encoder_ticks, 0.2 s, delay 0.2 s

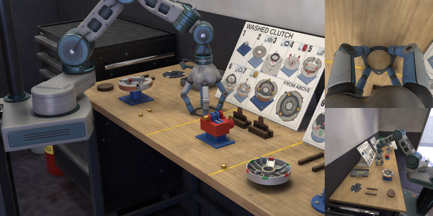R joints -54 72 37 93 0 50 -4, 565 1 19, 0 0 -100, 97 -25 0, 76, tips 0 -46 157, 47 0 157, 0 48 158, -48 0 158. Torso joints 588. Base. Camera 26 -1599 654, 22 91 -35, 97 -25 -5
1438,2863,2466,3111,2050,2616,2007,76,0,-46,157,47,0,157,0,48,158,-48,0,158,588,0,0,2048

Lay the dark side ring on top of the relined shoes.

1445,2856,2429,3105,2051,2659,2007,61,0,-36,155,32,0,154,0,31,154,-31,0,153,588,0,0,2048
